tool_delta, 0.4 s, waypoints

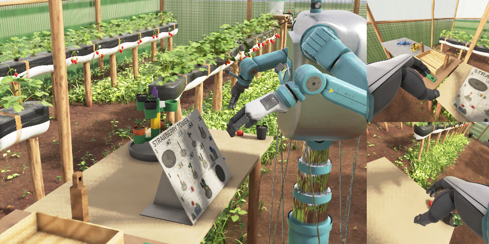R 223 612 2200, -38 91 -17, 16 24 96, 71, tips 15 3 125, 21 90 125, 4 89 126. L 154 409 1250, -43 76 48, 75 0 67, 53, tips 15 -13 124, 21 -81 125, 4 -81 125. Base. Camera 1520, 0 30 95, 100 0 0

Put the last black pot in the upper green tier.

R428548462475516523501t500500500i500500500m500500500 L500500500500500500501t500500500i500500500 B500500500
